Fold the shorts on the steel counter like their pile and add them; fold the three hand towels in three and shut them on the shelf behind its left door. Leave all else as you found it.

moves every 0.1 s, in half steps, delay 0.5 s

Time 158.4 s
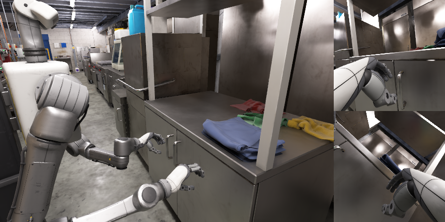C519 R524628408569562537545423545043t514521634i525580636m506580636r489581631e403616338 L488627478567570523481547414045t514480634i525419635m507419635r488418631e372623480

L495498549477476496500e519496487
L495496549476476497500e523494501
L493496550476476497500e527492518
L493498550477476496500e526490528
L494496546479476497500e525488530
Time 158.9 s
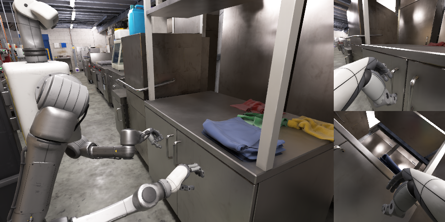C519 R524628408569562537545423545043t514521634i525580636m506580636r489581631e403616338 L487627491564574522502526404045t514480634i525419635m507419635r488418631e374624475

L495496527487486499500e517492517
Le508498507
hold
hold
L507510504
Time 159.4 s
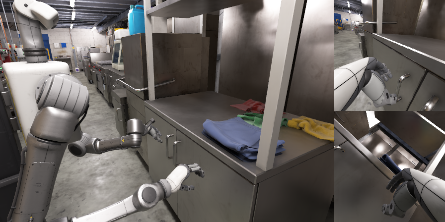C519 R524628408569562537545423545043t514521634i525580636m506580636r489581631e403616338 L486627504562576518524503403045t514480634i525419635m507419635r488418631e379622477

L516522509
L519524509500498500500
L517524507
L516524506
L517524507
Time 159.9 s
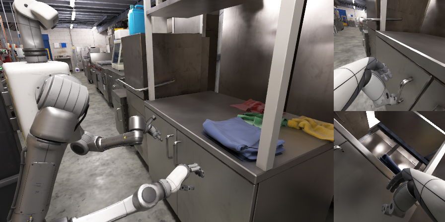C519 R524628408569562537545423545043t514521634i525580636m506580636r489581631e403616338 L485627506562577518528500404045t514480634i525419635m507419635r488418631e381621480

L517526507
L517526507
L517524507e511492512
L515520508e513490522
L507512504e508494518
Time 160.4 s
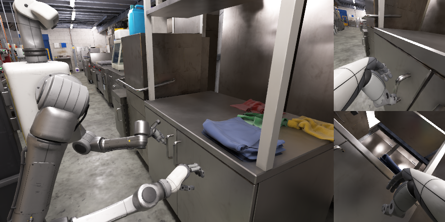C519 R524628408569563537546423545043t514521634i525580636m506580636r489581631e403616338 L491635509561577519529500404045t514480634i525419635m507419635r488418631e384620480

L502504501
hold
hold
Lt500498500i500501500m500501500r500502500
Lt501495500i500505500m500505500r500505500
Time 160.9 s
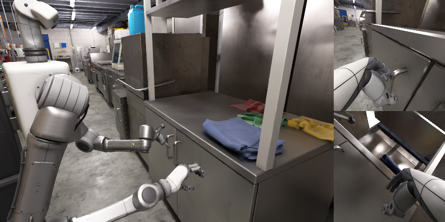C519 R524628408569563537546423545043t514521634i525580636m506580636r489581631e403616338 L496641511561577519529500404045t514480634i525419635m507419635r488418631e387619482

Lr500505500
Lt501496500i500505500m500505500r500505500
Lt501497500i500505500m500505500r500505500
Lt500497500i500505500m500505500r500505500
Lt500497500i500505500m500505500r500505500
Lt501497500i500505500m500505500r500505500
Lt501496500i500505500m500505500r500505500
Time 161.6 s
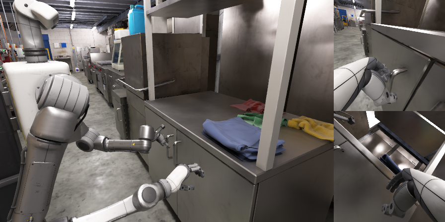C519 R524628408569563537546423545043t514521634i525580636m506580636r489581631e403616338 L496642511561577519529500404037t514476634i525423635m507423635r488423631e387618483

Li500505500m500505500r500505500
Lt501496500i500505500m500505500r500506500
Lt501496500i500505500m500505500r500506500
Li500505500m500500499r500506500
Lt501496500i500505500m500499499r500506500
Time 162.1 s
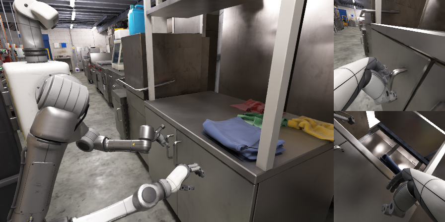C519 R524628408569562537545423545043t514521634i525580636m506580636r489581631e403616338 L496642511561577519529500404025t515472634i525430635m507431635r488431632e387618483

Li500506500r500505500
Lt501496500i500505500
Lt500496499i499503498m500502499r500500499
Lt501485495i498509495m500505498
Lt503474490i497515493m499508497r500499500
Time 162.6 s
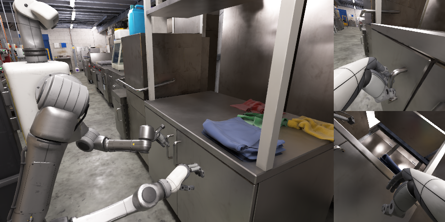C519 R524628408569562537545423545043t514521634i525580636m506580636r489581631e403616338 L496642511561577519529500404013t516466634i525438636m507436636r488440632e387618483

Lt503471487i497515493m499509496
Lt503472487m499510496r500504498
Lt503471487m500511496r501506497
Lt502472487i497511495r501508496
Lt502471486i497512495m500511496
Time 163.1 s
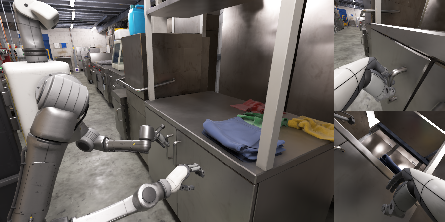C519 R524628408569563537546423545043t514521634i525580636m506580636r489581631e403616338 L496642511561577519529500404007t516462634i525444635m507435635r488444631e387618483

Lt502471486
Lt502471486i496510495
Lt502471486i495509496
Lt502471486
Lt502471486i498511495
Lt502471486
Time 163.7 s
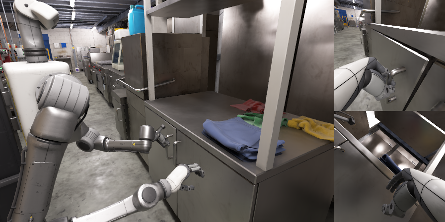C519 R524628408569563537546423545043t514521634i525580636m506580636r489581631e403616338 L496642511561577519529500404000t517459633i526449633m507437635r488442631e388618483

Lt502471486
Lt502471486i496510495
Lt502471486
Lt501471486
Lt501471486
Lt501471486
Lt501471486
Lt501471487i498510496
Lt501471487
Lt501471487m499511495r500509496
Lt501471486
L493498499t503470486i496514493m500509496r501504498
L483498495500502497500t503470486m500509496
L471496491498504496500t503470486i497515492
L465496488498506496500t503470485i500517492m499509496
L465498488t503470485
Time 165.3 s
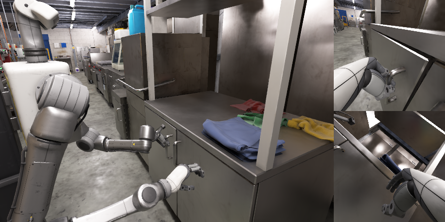C519 R524628408569563537546423545043t514521634i525580636m506580636r489581631e403616338 L496642511561577519529501404000t517459633i525448634m506437635r488442631e388618483

L465498488498504499500t503470485m500510496r500505498
L464498490498506499500t503470486
L465498491t503470486
L467498492500504500500t503470486
L467498492500504500500t503469485i497517492r500504498
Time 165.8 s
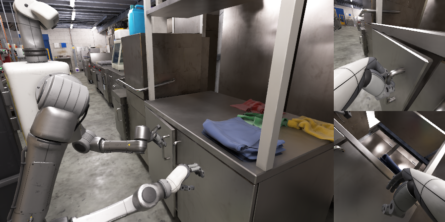C519 R524628408569562537545423545043t514521634i525580636m506580636r489581631e403616338 L491642509562576517526500403000t517458633i523448634m506438634r489441631e382620483

L467498492498506499500t503469485
L465498491498506499500t503470486m499510496
L464498492498504499500t503470485
L466498494498504499500t503470486r500504499
L466498494501504498500t503470485
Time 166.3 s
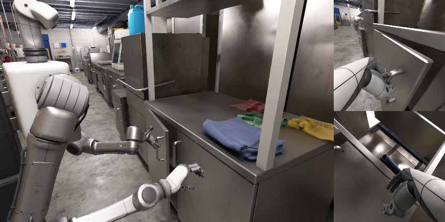C519 R524628408569562537545423545043t514521634i525580636m506580636r489581631e403616338 L482642506563577514522500402000t517457633i523448634m507439635r489441631e372623482

L466498494501504498500t503470485m499510495
L464498495498504499500t503470485
L467500495498506499500t503470485
L464500495498506499500t503470485
L464500495498504499500t503470485
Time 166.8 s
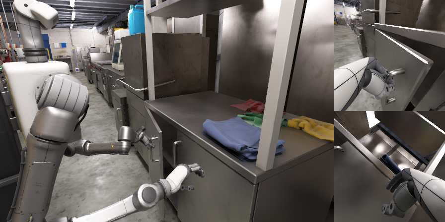C519 R524628408569562537545423545043t514521634i525580636m506580636r489581631e403616338 L473642504564576511517500401000t518456633i525449635m507440635r488440631e362625482

L466500497498504499500t503470485
L466500497498504499500t503470485
L464500498500504500500t503470485
L464500498500504500500t503470485
L467500498498504499500t503470485
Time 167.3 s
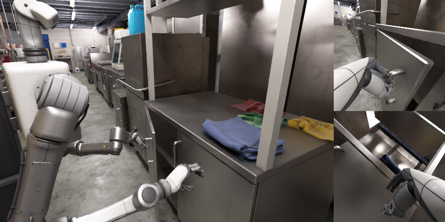C519 R524628408569562537545423545043t514521634i525580636m506580636r489581631e403616338 L464642503564576508512500401000t518456633i525449635m506440635r488441631e352625483

L480500498t503470485
Lt503470485
Lt503470485
Lt503470485
L494500498498502499500t503470485
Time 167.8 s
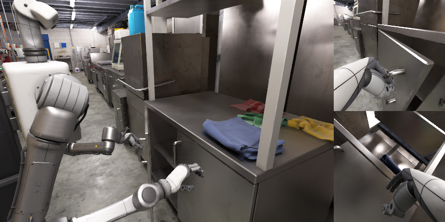C519 R524628408569562537545423545043t514521634i525580636m506580636r489581631e403616338 L455642503564576506508500400000t518456633i525448635m506440635r488441631e341625483

L472500499498504499500t503470485
L448500499498508499500t503470485
L435500501498510499500t503470485
L434500503498510499500t503470485i494518491
L435500504498508499500t503470485
L435500507498508499500t503470485
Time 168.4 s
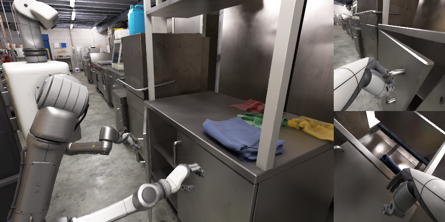C519 R524628408569563537545423545043t514521634i525580636m506580636r489581631e403616338 L452642503564576504506500400000t518456633i525448635m506440635r488440631e338624484

L435500510498508499500t503470485r501505498
L435500510500508500500t503470485
L436500513500510500500t503470485
L437502514498510499500t503471485r501504498
L436502515498508499500t503471486
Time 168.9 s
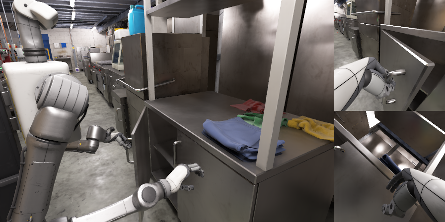C519 R524628408569562537545423545043t514521634i525580636m506580636r489581631e403616338 L436642504565576499498500400000t518456633i525448635m506440635r488440631e319619487

L437502517498508499500t503471486
L437500520498508499500t503471486r500504499
L439500521498508499500t503471486
L439502524498508499500t503471486
L439502524500508500500t503471486
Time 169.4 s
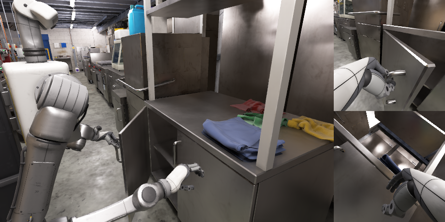C519 R524628408569562537545423545043t514521634i525580636m506580636r489581631e403616338 L419642507564576493489500401000t518455633i525448635m506440635r489440631e299607491

L439502527500508500500t503471485
L441502528498508499500t503471486
L442502529497508500500t503471486
L444502531499508502500t503471486
L444502533500508500500t503471486
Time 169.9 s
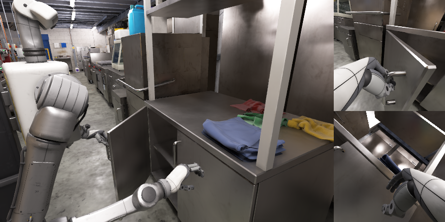C519 R524628408569562537545423545043t514521634i525580636m506580636r489581631e403616338 L403642513564576488481500402000t518455633i526448635m506440635r488439631e282590494

L444502533500508500500t503471485i494519490
L446502535498508499500t503471485
L446504538498508499500t503471485i494520490
L447504539500508500500t503471485m500509496
L449502540499508502500t503471485
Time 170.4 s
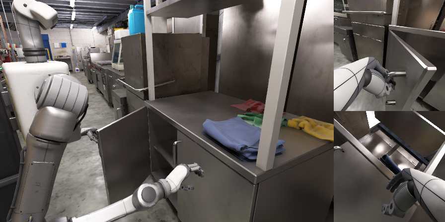C519 R524628408569562537545423545043t514521634i525580636m506580636r489581631e403616338 L388642520562577482473500404000t518455633i526448635m506441635r488439631e270574495

L450502541497508500500t503472485
L452504543498508499500t503472485i494521489
L452504546500508500500t503471485
L453504547499508502500t503472486
L455502548497508500500t503472486i494520490
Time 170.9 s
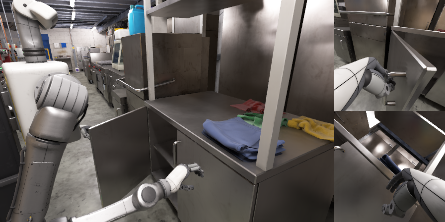C519 R524628408569562537545423545043t514521634i525580636m506580636r489581631e403616338 L373642530560576477464501407000t518454633i525447635m507441635r488439631e264565489

L455502548498508499500t503471486
L456504550500508500500t503471486r500506498
L459504549499508502500t503472486
L461504551499508502500t503472486i494521489
L461504554499508502500t503472486
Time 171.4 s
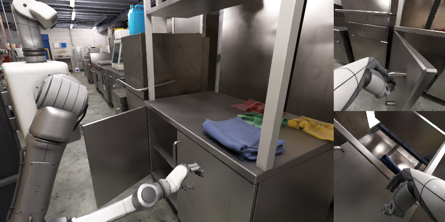C519 R524628408569562537545423545043t514521634i525580636m506580636r489581631e403616338 L361642542558576472456500410000t518454632i525448635m507442635r488438631e262563487

L462504555499508502500t503472486
L464504556500508500500t503472486
L467502556500508500500t503472486
L467502556499508502500t503472486m499507497
L468504557499508502500t503472486
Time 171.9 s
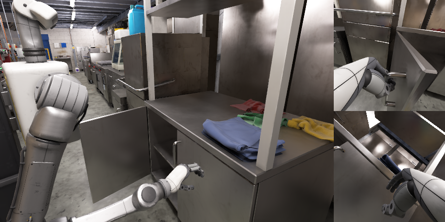C519 R524628408569562537545423545043t514521634i525580636m506580636r489581631e403616338 L350642555556576467448501414000t518454633i525447635m507442634r488438631e264562491

L471504557499508502500t503472486
L473502558499508502500t503472486
L475502555499506502500t503472486
L479500548500502503500t504468484i495519491m498509495r501503499
Lt504465483r500501500
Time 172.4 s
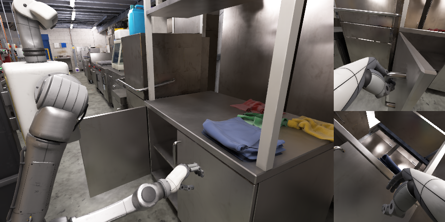C519 R524628408569562537545423545043t514521634i525580636m506580636r489581631e403616338 L341642570553576463441501419000t518454633i525447635m507442635r488438631e268563501

Lt505463483
Lt505462482r500501500
Lt505462482
L481500531t505461482r500501500
L485500524t505461482r500501500
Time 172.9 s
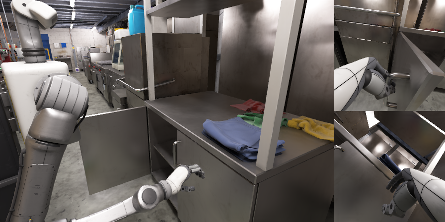C519 R524628407569562537546423545043t514521634i525580636m506580636r489581631e403616338 L338643577550576458436500423000t517461635i524450634m506442635r489443630e274566510

L487500518t505462482
L491500511t505462482r500501500
L492500503t505462482
L494500500t505463482
L496500499t505463483r500502499
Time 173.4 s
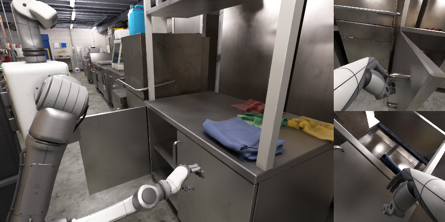C519 R524628407569562537546423545043t514521634i525580636m506580636r489581631e403616338 L338643578550576459437500423000t516462635i524450634m506442635r489445630e274565511

Lt504464483r500503499
Lt504465483
Lt504465484
L494500500t504465484
Lt504465484
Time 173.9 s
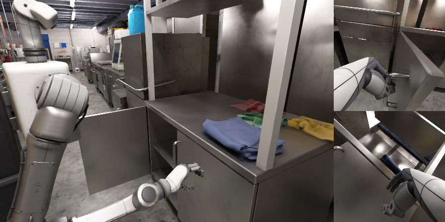C519 R524628408569562537545423545043t514521634i525580636m506580636r489581631e403616338 L338643577550576459437500422000t517460634i524450634m506442635r488444630e273564510

Lt504465484
Lt504465484
L500498497t504465484
Lt504465484
Lt504466484r501504498
L498498499t504466484i495519490
L501498498500500500500t504466484
Lt504466484i495518491
Lt504466484
Lt507467484i495517491
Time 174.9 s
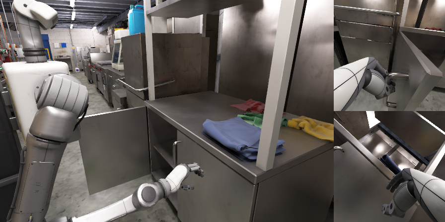C519 R524628408569562537545423545043t514521634i525580636m506580636r489581631e403616338 L339643577550576459437500423000t517459634i524449635m506442635r488444631e272564509

Lt506469485i495516491
Lt503485495i498507497m500504498r500502499
Lt500502500i501498501m500501500r500501500
Lt500502500i501497501m500499500r500499500
Lt500502500
Li500499500r500499500
Lt500501500i500498501m500498500r500498500
Lt499504500i501492501m500495500r500494500
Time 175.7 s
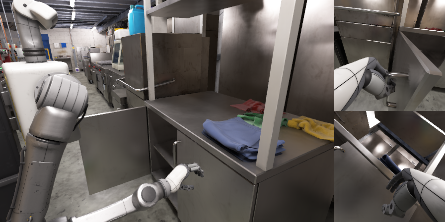C519 R524628408569562537545423545043t514521634i525580636m506580636r489581631e403616338 L339643577550576459437501423000t517460634i525449634m506441635r489443630e272564509

Lt499508499i501484499m500491500r500491501
Lt498509500i500478498m500489500r500489501
Lt498510500i499486497m500489500r500489501
Lt498510500i499487500m501489500r500489500
Lt498509500i500490501m501490500r500489500
Li500493501m500494500r500493500
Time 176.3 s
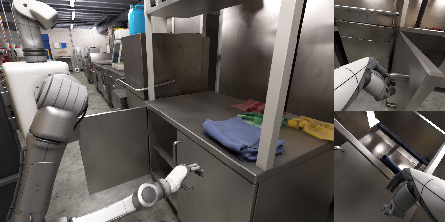C519 R524628408569562537545423545043t514521634i525580636m506580636r489581631e403616338 L339643577550576459436500423005t516464634i525447635m506438635r489439630e273564509

Lt500502500
Lt500499500
hold
hold
hold
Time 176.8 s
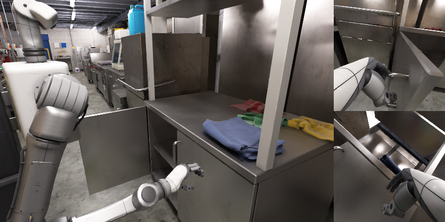C519 R524628408569562537545423545043t514521634i525580636m506580636r489581631e403616338 L339643577550576459437500423042t514479634i525422635m507421635r489421631e273564509

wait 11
L501498496
hold
hold
L500496500
L489484506
L478472516
L476466519
L479464518
L478466516
